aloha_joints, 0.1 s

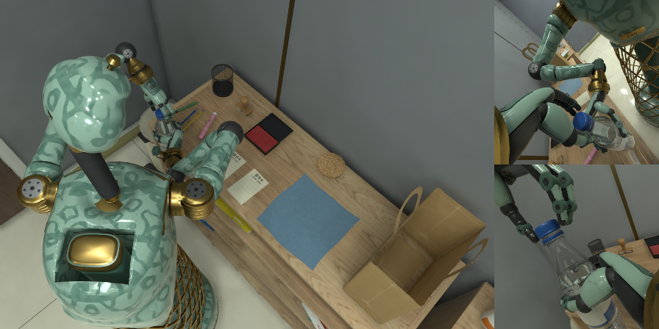R joints 83 22 44 126 -19 98 26, 410 -29 151, 62 74 -26, 76 -64 0, 41, tips 12 13 104, 18 66 105, 4 67 105. L joints 97 0 100 46 -56 -93 -74, 398 -43 251, 0 0 -100, 57 82 0, 42, tips 13 -12 105, 18 -67 106, 3 -66 105. Torso joints 715. Camera -321 -291 1242, 49 -1 -87, 2 -100 3
[1.699, 0.000, 1.744, 0.795, -0.972, -1.624, -1.296, 0.52, 0.013, -0.012, 0.105, 0.018, -0.067, 0.106, 0.003, -0.066, 0.105, 1.457, 0.379, 0.770, 2.207, -0.338, 1.705, 0.453, 0.51, 0.012, 0.013, 0.104, 0.018, 0.066, 0.105, 0.004, 0.067, 0.105, 0.715]

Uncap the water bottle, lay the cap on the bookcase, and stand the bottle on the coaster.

[1.702, -0.015, 1.742, 0.760, -0.972, -1.630, -1.305, 0.39, 0.013, -0.018, 0.105, 0.018, -0.061, 0.106, 0.003, -0.061, 0.105, 1.459, 0.381, 0.771, 2.211, -0.335, 1.705, 0.450, 0.33, 0.017, 0.043, 0.096, 0.017, 0.048, 0.102, 0.004, 0.055, 0.101, 0.715]
